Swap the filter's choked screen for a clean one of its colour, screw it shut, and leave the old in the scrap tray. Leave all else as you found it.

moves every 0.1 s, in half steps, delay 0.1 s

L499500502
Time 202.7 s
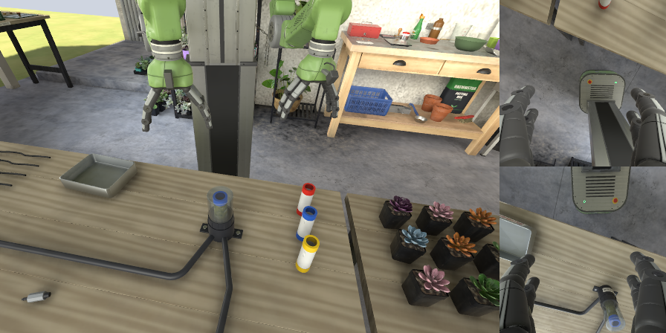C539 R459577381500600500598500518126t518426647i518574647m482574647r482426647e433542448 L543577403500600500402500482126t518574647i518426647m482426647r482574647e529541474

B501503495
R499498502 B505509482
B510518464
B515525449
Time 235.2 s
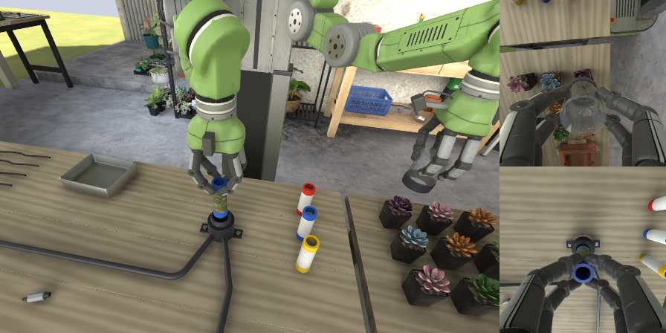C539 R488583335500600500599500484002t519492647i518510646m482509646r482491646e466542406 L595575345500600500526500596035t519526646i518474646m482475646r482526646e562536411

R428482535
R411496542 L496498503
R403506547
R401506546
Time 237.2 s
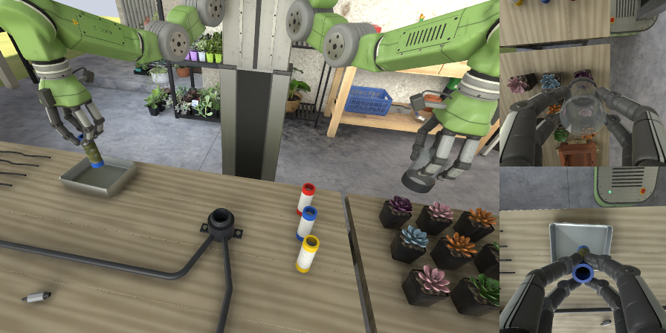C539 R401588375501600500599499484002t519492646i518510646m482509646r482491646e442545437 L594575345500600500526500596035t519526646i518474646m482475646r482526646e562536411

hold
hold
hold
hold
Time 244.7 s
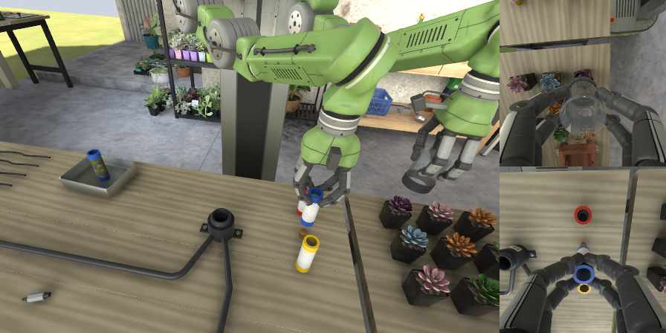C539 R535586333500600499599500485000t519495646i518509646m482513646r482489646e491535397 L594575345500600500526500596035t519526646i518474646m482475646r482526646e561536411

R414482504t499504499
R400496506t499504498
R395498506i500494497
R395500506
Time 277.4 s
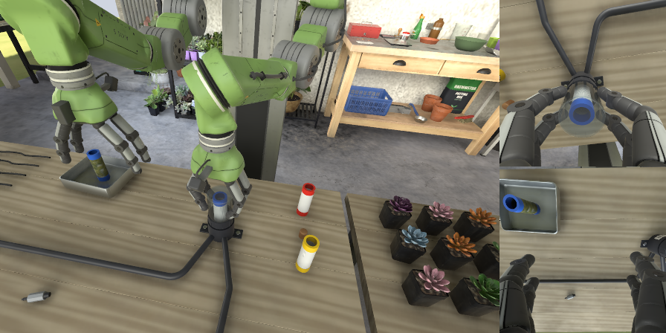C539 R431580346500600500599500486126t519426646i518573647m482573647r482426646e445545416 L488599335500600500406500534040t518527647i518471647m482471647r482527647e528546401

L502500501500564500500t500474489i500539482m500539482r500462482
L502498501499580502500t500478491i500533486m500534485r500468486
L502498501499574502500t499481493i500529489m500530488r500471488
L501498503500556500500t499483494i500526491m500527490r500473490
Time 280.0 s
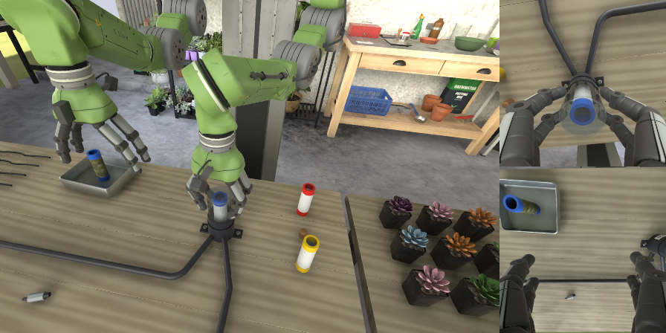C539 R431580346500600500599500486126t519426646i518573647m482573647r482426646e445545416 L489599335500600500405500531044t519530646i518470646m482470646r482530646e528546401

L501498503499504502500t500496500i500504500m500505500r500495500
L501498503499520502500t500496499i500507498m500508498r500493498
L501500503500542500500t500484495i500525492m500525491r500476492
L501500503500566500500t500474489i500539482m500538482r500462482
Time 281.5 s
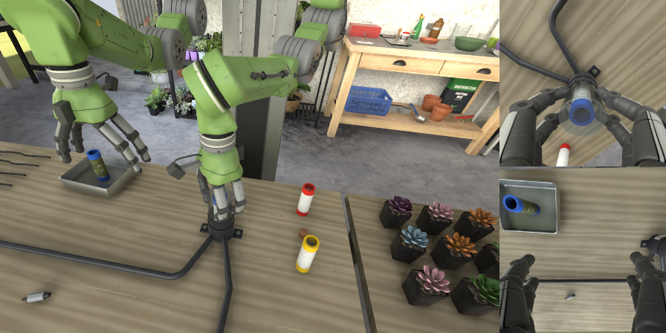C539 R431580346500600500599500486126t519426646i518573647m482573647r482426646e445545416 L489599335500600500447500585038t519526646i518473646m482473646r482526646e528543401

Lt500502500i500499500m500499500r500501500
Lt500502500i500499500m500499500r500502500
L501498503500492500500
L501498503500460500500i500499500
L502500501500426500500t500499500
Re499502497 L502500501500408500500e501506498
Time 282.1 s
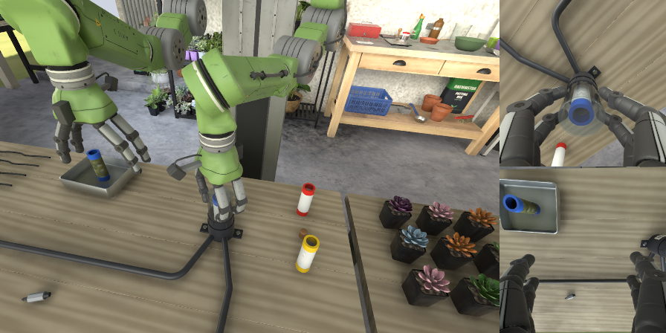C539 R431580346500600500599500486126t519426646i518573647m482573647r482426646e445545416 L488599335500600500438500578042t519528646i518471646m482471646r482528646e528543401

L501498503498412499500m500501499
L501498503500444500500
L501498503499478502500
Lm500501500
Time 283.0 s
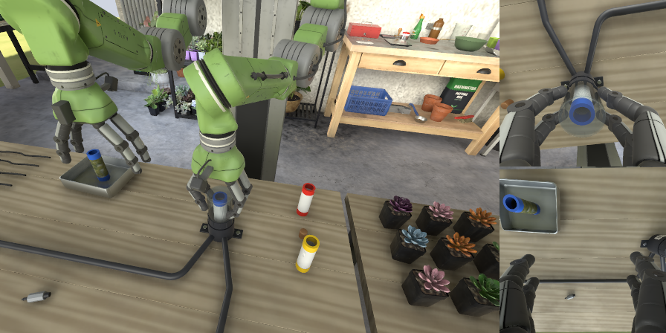C539 R431580346500600500599500486126t519426646i518573647m482573647r482426646e445545416 L489599335500600500405500531041t519527646i518471647m482471646r482528647e529545401

L502500501500504500500t500485495i500523492m500522493r500477492
L502500501500520500500t500476490i500534485m500534485r500467485
L501498503500540500500t500480492i500529488m500529488r500471488
L501498503500564500500t499487496i500520494m500519494r500480494
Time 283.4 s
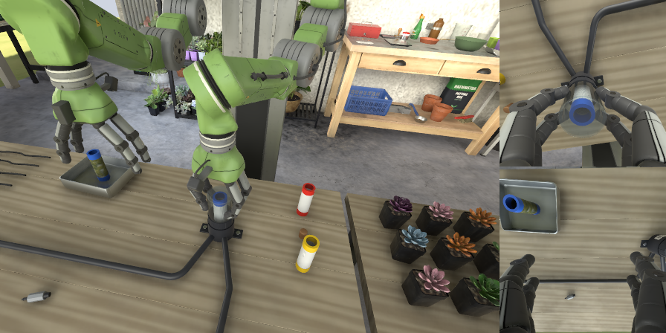C539 R431580346500600500599500486126t519426646i518573647m482573647r482426646e445545416 L489599335500600500408500540035t519524646i518474646m482475646r482525646e529545401

L501498503500582500500t499490497i500516495m500515495r500484495
L502498501500574500500i500517495m500516495
L501498503500556500500t500488496i500519494m500518494r500481494
L501498503500530500500t500489497i500516495m500516495r500484495
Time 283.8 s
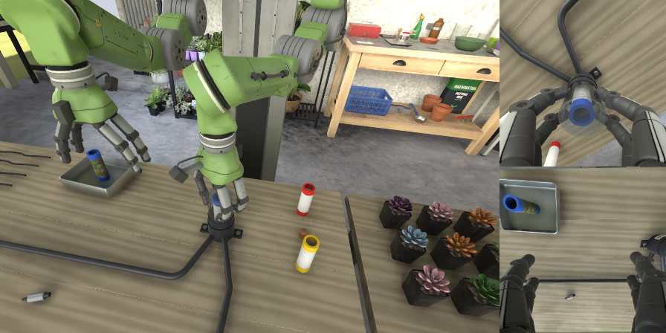C539 R431580346500600500599500486126t519426646i518573647m482573647r482426646e445545416 L489599335500600500440500580036t519525646i518474646m482474646r482525646e529543401

Lt499490497i500515496m500514496r500485496
hold
Li500517495m500516495r500484495
Lt500491497i500514496m500513496r500487496
Lt500497499i500505499m500505499r500495499
Lt500501500i500499500m500499500r500501500
Lt500501500i500499500m500499500r500501500
Lt500502500i500498500m500498500r500502500
Lt500502500i500498500m500498500r500502500
L502498501500494500500t500503500i500498500m500498500r500503500
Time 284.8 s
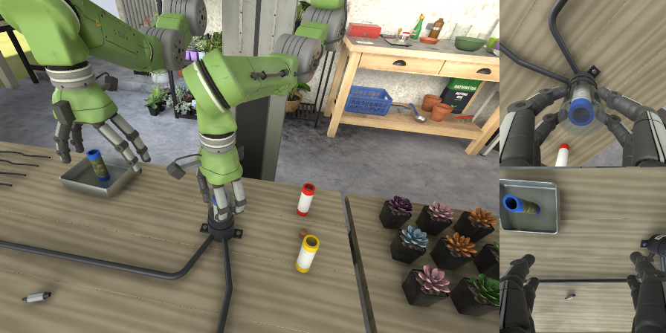C539 R431580346500600500599500486126t519426646i518573647m482573647r482426646e445545416 L489599335500600500447500585040t519527646i518471646m482471646r482527646e529542401

L502498501500462500500t500502500i500498500m500498500r500502500
L502500501500426500500i500499500m500499500
L501500503500408500500t500501500r500501500
L502498501498412499500r500501500
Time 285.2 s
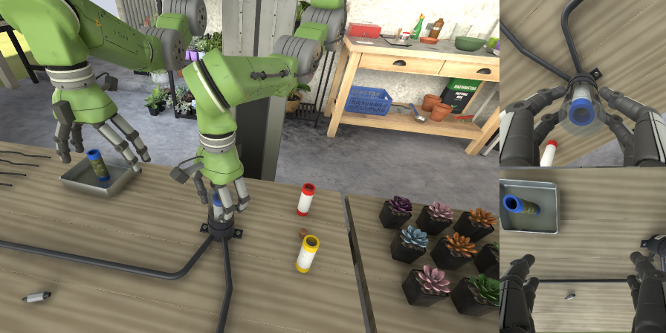C539 R431580346500600500599500486126t519426646i518573647m482573647r482426646e445545416 L489599335500600501426500568045t519530646i518469646m482469646r482529646e528543401

L501498503498444499500
L501500503500478500500r500501500
hold
L502498501
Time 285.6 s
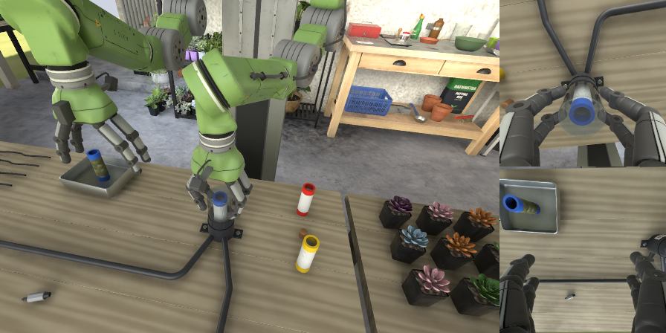C539 R431580346500600500599500486126t519426646i518573647m482573647r482426646e445545416 L489599335500600500405500531045t519530646i518469646m482469646r482530646e528545401

L502498501500494500500t499503500i500498500m500498500r500502500
L501498503500454500500
L501498503500412500500r500502500
L501500503500390500500
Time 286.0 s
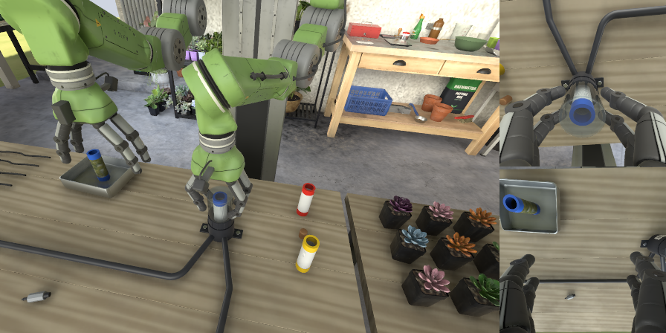C539 R431580346500600500599500486126t519426646i518573647m482573647r482426646e445545416 L489599335500600500402500518048t518532646i518468646m482468646r482532646e528546401

L502500501500384500500
L502498501500384500500
L502498501498384499500
L501500503500384500500
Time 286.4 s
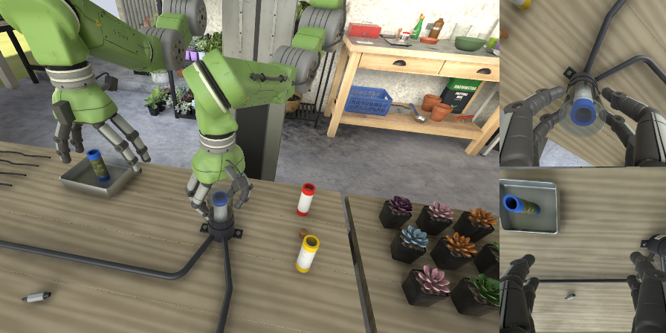C539 R431580346500600500599500486126t519426646i518573647m482573647r482426646e445545416 L489599335500600500419500441050t518533646i518467646m482468646r482532646e528549400

L501498503500394500500
L501498503500432500500
hold
L502498501500496500500
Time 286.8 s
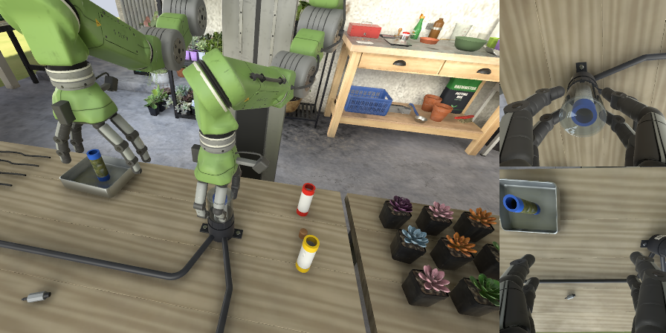C539 R431580346500600500599500486126t519426646i518573647m482573647r482426646e445545416 L489599335500600500474500403050t518533646i518467646m482468646r482533646e528552400

hold
Lt500498500i500502500m500502500r500497500
Lt500496500i500505500m500505500r500495500
hold
Lt500496500i500505500m500504500r500495500
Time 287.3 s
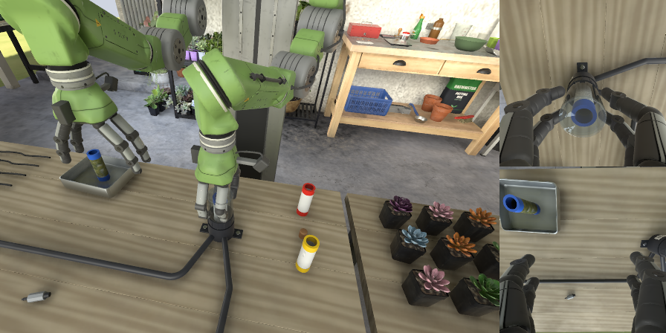C539 R431580346500600500599500486126t519426646i518573647m482573647r482426646e445545416 L489599335500600500479500402047t518531646i518469646m482469646r482531646e528551400

Lt500496500i500505500m500504500r500496500
Lt500496500r500499500
L501500503500502500500t500496499i500508498m500508498r500492498
Lt500484495i500525491m500525491r500474491
L501500503500504500500t500473490i500538482m500538483r500461482
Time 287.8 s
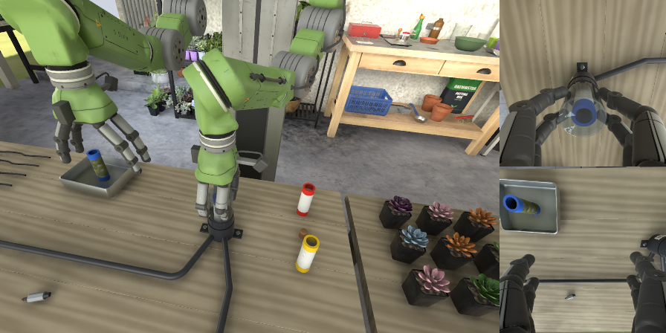C539 R431580346500600500599500486126t519426646i518573647m482573647r482426646e445545416 L489599335500600500478500402039t518528646i518473647m482473646r482527647e528551400

L501498503500522500500t500474489i500538482
L501498503500546500500t500476491i500535485m500534485r500464484
L501498503500574500500t500479492i500531487m500530487r500468486
L501498503500596500500t500481493i500529488m500528489r500470488
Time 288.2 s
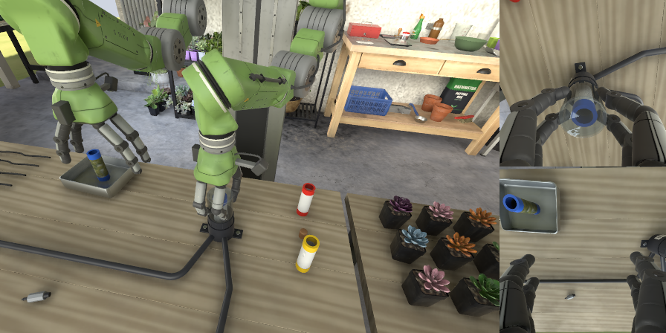C539 R431580346500600500599500486126t519426646i518573647m482573647r482426646e445545416 L489599335500600500463500407035t519525646i518475646m482476646r482525646e528551400

L502498501500606500500t499482494i500528489m500526490r500472489
L502498501500604500500t499483494i500527490m500525490
L502498501500586500500m500525491r500473490
L501498503500562500500t499484494i500526490m500524491r500474490
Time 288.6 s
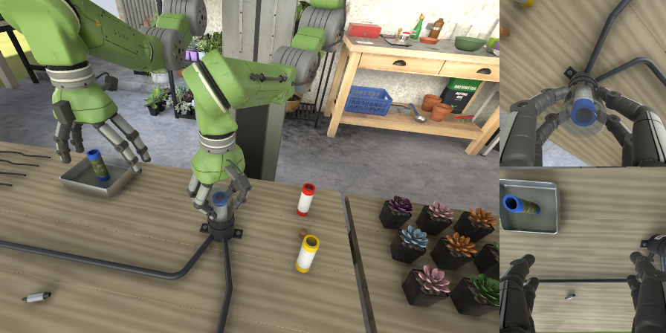C539 R431580346500600500599500486126t519426646i518573647m482573647r482426646e445545416 L489599335500600500411500455035t519525646i518475646m482475646r482525646e528548401

L501498503500534500500t499484495
hold
hold
L499498502499528502500
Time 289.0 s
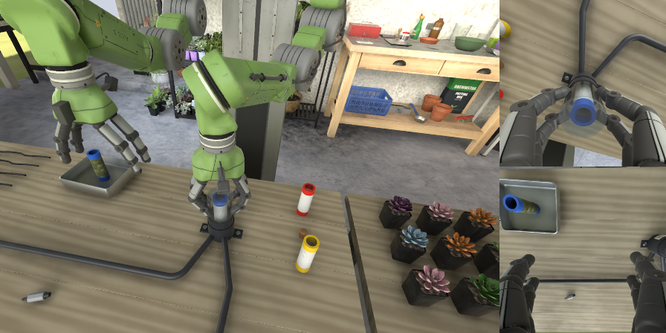C539 R431580346500600500599500486126t519426646i518573647m482573647r482426646e445545416 L489599335501600500402501482035t519526646i518474646m482475646r482526646e528547401

L499498502500556500500i501525490
L501498503500568500500
L499498502500566500500t499485495i501526491m501523492
L500498500500546500500i501527490m501521492r501475491
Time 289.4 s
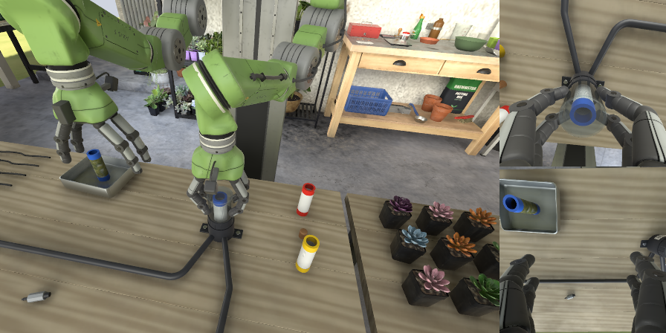C539 R431580346500600500599500486126t519426646i518573647m482573647r482426646e445545416 L489599335500600500400500506036t520525646i518474646m482476646r482525646e528546401

Li501525491m501518493r501479492
Lt497486495i501525492m501515494r501481493
Li501525492m501514495r501482494
Lt498490497i501519495m501511496r501486496
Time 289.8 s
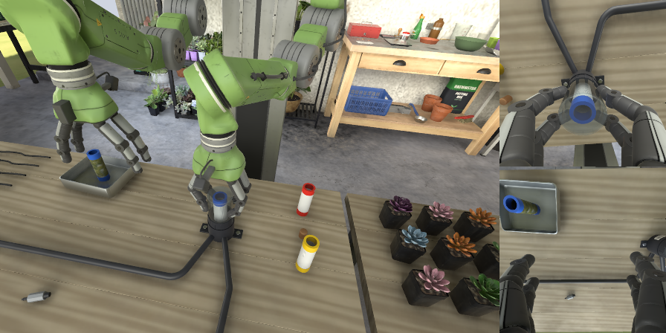C539 R431580346500600500599500486126t519426646i518573647m482573647r482426646e445545416 L489599336500600500404500528038t521526646i518472646m482479645r482523645e528546401

Lt499496499i500507499m500504499r500495499
Lt500501500i500499500m500499500r500501500
Li500499500m500499500r500501500
Lt499502500i500499500m500498500r500502500
Lt499502500i500499500m500497500r500502500
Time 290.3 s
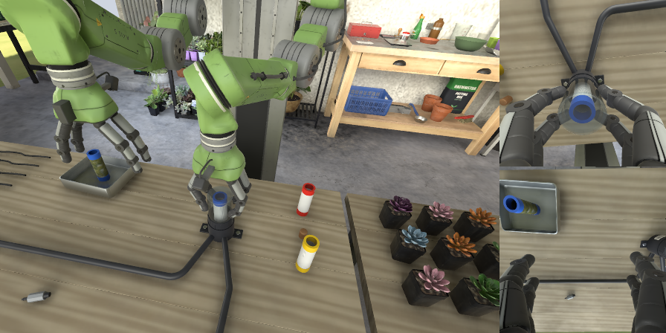C539 R431580346500600500599500486126t519426646i518573647m482573647r482426646e445545416 L489599336500600500404500529042t522527646i518469647m482478646r482524646e528546401

L499494493499502502500t499506500i500496500m500491500r500507500
L499480493499496502500t498513500i500489500m500482501r500513501
L501462498500490500500t498516500i500485500m500476500r500518501
L503438504500484500500t498518501i500482500m500476500r500520501
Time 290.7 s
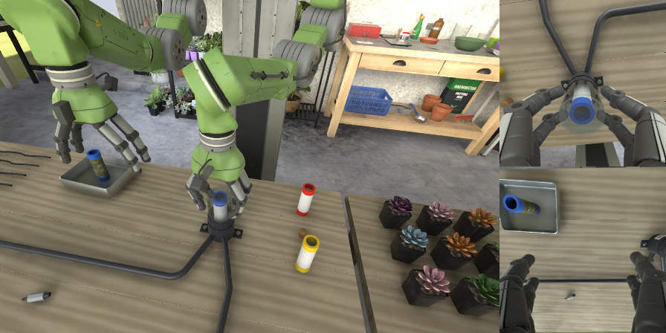C539 R431580345500600500599500486126t519426646i518573647m482573647r482426646e445545416 L488598335500600500404500529053t521534646i518465647m482469646r482530646e528545401

L504424506500478500500t499517501i500482500m500481500r500520500
L511428505500476500500t499517500i500482500m500484500r500520500
L521442503500476500500t500515500i500482500m500485500r500519500
L544462505501476498500t500518500i500483500m500484500r500519500
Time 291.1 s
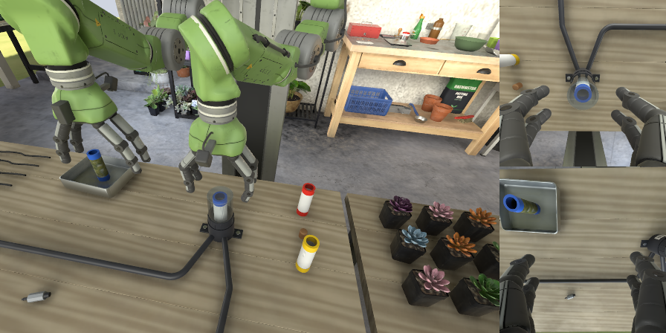C539 R431580346500600500599500486126t519426646i518573647m482573647r482426646e445545416 L489584335500600500401500515097t519556647i518443647m482443647r482554647e528539400

L569478508501476498500t500512500m500487500r500514499
L589488509500474500500t500507500
L597496510500474500500i500499500
L596500512501476498500t500501500
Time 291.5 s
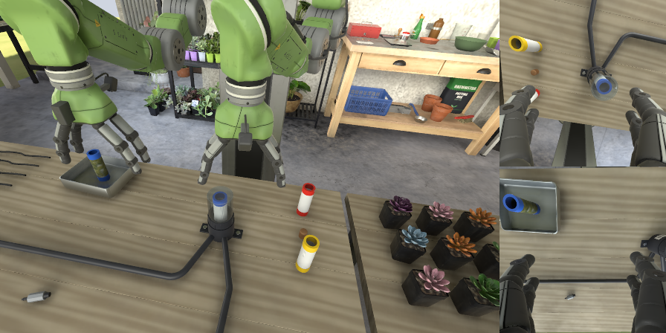C539 R431580345500600500599500486126t519426646i518573647m482573647r482426646e445545416 L502578336500600499400500497126t519573647i518426647m482426647r482574647e534538404

L590500511501478498500
L571500509501480498500
L550500506501486498500
L527500504501492498500
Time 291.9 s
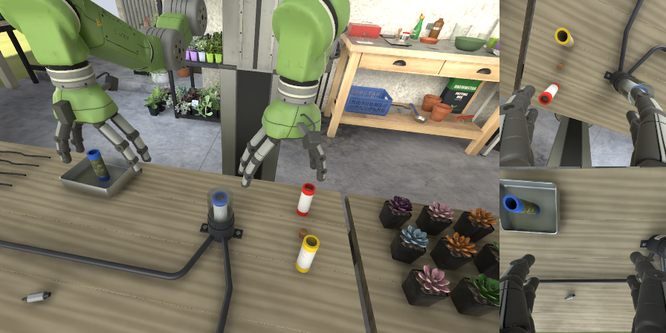C539 R431580346500600500599500486126t519426646i518573647m482573647r482426646e445545416 L519578338499600500402499482126t519574647i518426647m482426647r482574647e542539409

hold
hold
hold
hold
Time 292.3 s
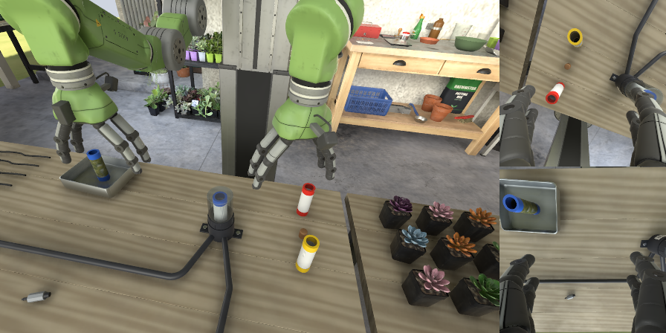C539 R431580346500600500599500486126t519426646i518573647m482573647r482426646e445545416 L523578339500600500403500477126t519574647i518426647m482426647r482574647e543539410

hold
hold
hold
hold
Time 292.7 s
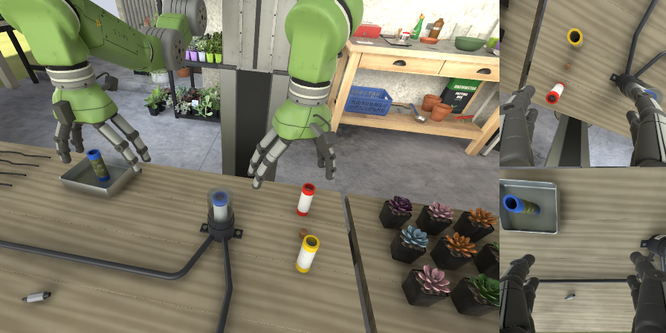C539 R431580346500600500599500486126t519426646i518573647m482573647r482426646e445545416 L523578339500600500403500477126t519574647i518426647m482426647r482574647e543539410

hold
hold
hold
hold
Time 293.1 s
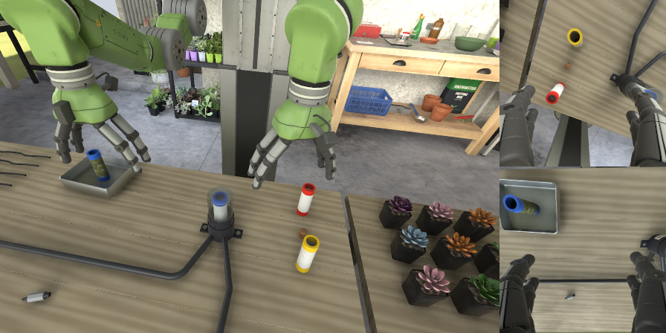C539 R431580346500600500599500486126t519426646i518573647m482573647r482426646e445545416 L523578339500600500403500477126t519574647i518426647m482426647r482574647e543539410

done
